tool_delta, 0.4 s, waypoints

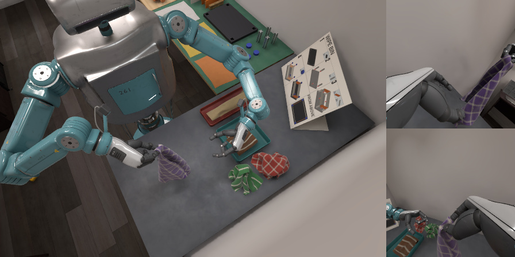R -142 599 223, 58 71 41, 58 0 -81, 0, tips 16 42 123, 17 52 124, 7 45 63. L 45 748 287, -92 38 -12, -12 1 99, 35, tips 15 -11 124, 15 -79 125, 6 -43 74. Base. Camera 1781, -4 90 44, 100 5 0

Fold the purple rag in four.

R518489501502500498500t502521490i504481491m500500500 L471492525512518497489t500492500i500507500m500500500 B500500500
